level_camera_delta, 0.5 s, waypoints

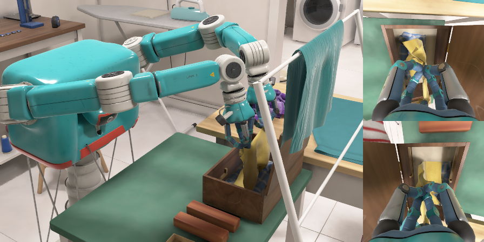R 164 567 1016, 22 96 -14, -18 19 97, 0, tips 0 -2 115, 9 0 120, 0 4 127, -5 0 128. L 240 566 1134, 19 97 -12, 96 -17 22, 1, tips 0 5 118, 11 0 116, 0 -10 120, -6 0 120. Base. Camera 737, -1 44 90, 100 1 0

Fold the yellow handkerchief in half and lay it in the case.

R530540480489500484500t500515487i467500467m500449443r553500443 L530540480490500486499t500479483i475500480m500535466r534500465 B500500500
